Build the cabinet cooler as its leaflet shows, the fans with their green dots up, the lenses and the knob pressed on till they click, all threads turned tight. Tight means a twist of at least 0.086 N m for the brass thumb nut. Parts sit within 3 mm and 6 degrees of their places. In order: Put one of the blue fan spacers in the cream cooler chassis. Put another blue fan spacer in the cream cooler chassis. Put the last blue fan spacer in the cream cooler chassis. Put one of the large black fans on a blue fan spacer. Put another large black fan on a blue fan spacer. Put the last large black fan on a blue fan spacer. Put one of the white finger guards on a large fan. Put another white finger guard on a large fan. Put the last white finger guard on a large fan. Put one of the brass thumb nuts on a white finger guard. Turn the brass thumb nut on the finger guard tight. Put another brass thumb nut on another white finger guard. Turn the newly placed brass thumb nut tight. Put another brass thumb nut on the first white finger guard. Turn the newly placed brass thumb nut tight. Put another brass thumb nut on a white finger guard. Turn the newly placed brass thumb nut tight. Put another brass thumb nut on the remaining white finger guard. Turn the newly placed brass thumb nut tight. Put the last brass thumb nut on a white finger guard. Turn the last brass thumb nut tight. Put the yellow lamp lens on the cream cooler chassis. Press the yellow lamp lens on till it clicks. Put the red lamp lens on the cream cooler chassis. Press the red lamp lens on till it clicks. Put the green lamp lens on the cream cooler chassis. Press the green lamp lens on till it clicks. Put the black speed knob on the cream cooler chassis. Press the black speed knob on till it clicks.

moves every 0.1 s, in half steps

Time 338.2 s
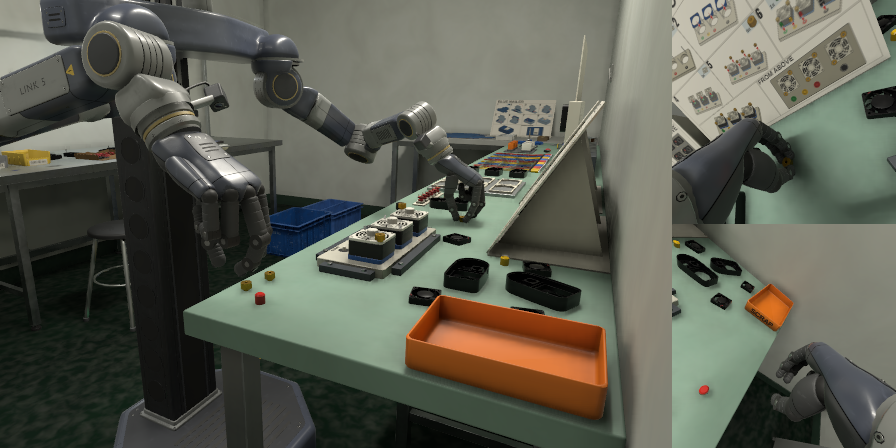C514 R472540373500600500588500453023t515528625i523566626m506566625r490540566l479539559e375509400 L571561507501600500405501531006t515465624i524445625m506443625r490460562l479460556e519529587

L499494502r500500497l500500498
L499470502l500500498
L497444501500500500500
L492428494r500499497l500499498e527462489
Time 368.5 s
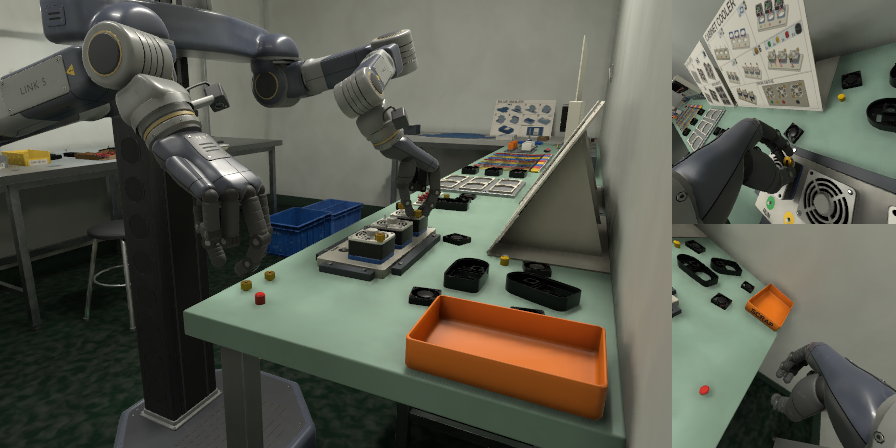C514 R472540373500600500588500453023t515528625i523566626m506566625r490540566l479539559e375509400 L538547464500600500406500466012t515466625i524440626m506440625r490460566l479461560e532474527

Lt500498499i499501499m500500499
L498498503t501493497i499503498m500502498r500500499l500500498
Lt501488496i498505498m500505498r500500497
L499498502500504500500t501491497m500504498l501500497
L501498503500542500500m500504499r500500497e506482531
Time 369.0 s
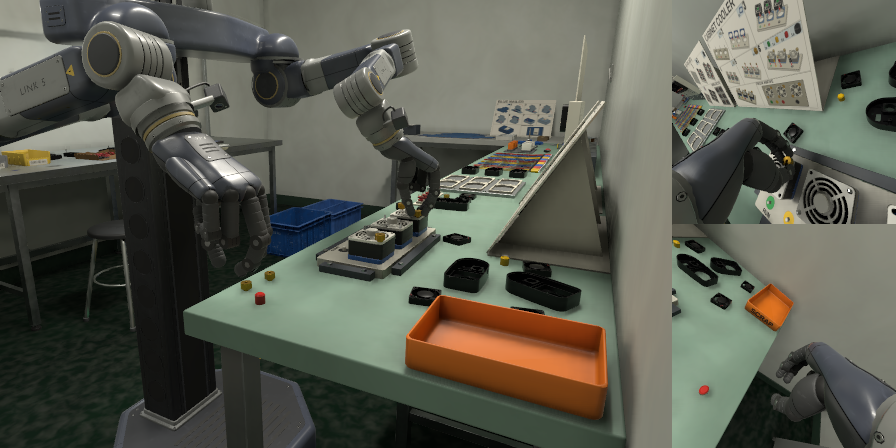C514 R472540372500600500588500453023t515528625i523566626m506566625r490540566l479539559e375510400 L538547464500600500406500467008t515464624i524441625m506441625r490460564l479461558e532474528

L501498503500586500500r500500497l501500497
L501498503500604500500t500492498r500500497e518478592
L501498503499608502500t500491497r500500497l500500498
L501498503499608502500t500489497r500500497l500500498e510496603
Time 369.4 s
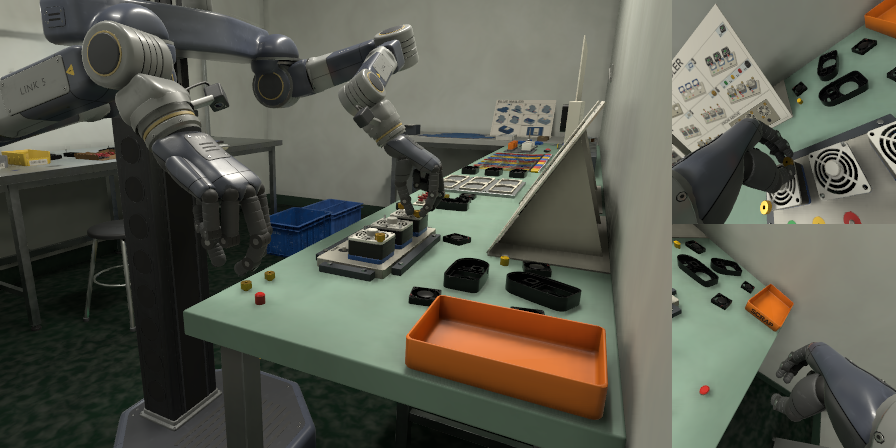C514 R472540373500600500588500453023t515528625i523566626m506566625r490540566l479539559e375510400 L538547465500600501408499538009t516465624i523441625m506442625r490460560l479460555e535470546

L499500502498604499500t500487496i499506498m499504498l500500498e500490589
L499500502498588499500r500499498l500499498e497492565
L499498502499572502500t500487495i499507497m500504498r500499498l500499498
L502498501499564502500t500488496
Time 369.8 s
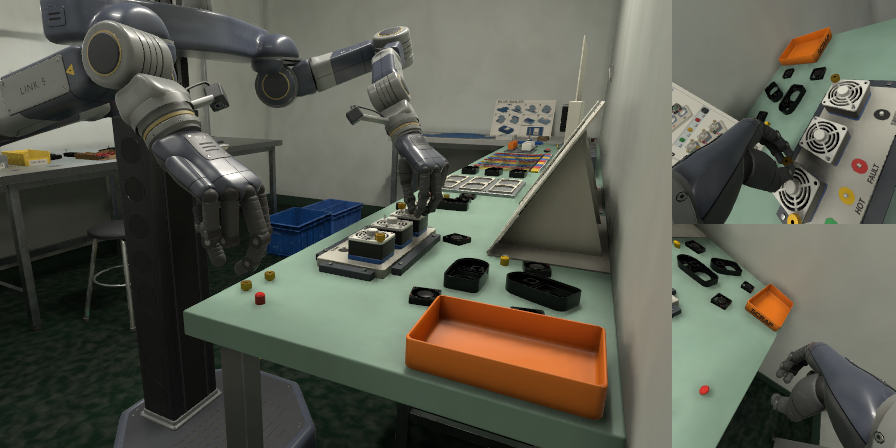C514 R472540373500600500588500453023t515528625i523566626m506566625r490540566l479539559e375510400 L538547465500600501453499588007t516464624i523441625m505442624r490459558l479460552e535469561

L502498501497560501500
L500498500498560499500i499506498r499499499l500499499e508546520
L500498500500562500500
L500498500500564500500e509570504
